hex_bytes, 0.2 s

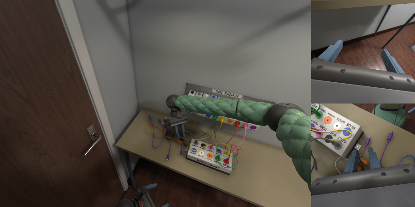R 150 726 550, 21 78 -59, -94 -1 -34, 26. L 22 859 271, 74 50 45, 52 0 -85, 100. Base. Camera 1672, 0 65 76, 100 0 0

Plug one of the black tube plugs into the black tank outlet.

73377388290D7AE6BEC37800800800800800800174800800800
